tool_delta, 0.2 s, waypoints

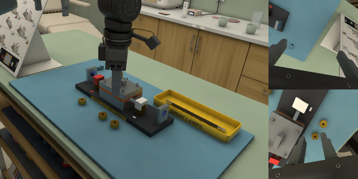R -26 294 547, 0 100 0, -2 0 -100, 32. L -259 160 808, 0 100 0, -87 0 49, 110. Camera 1258, 3 48 88, 100 -7 0

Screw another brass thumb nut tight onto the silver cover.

R500527535500500440500 L500500500500500500500
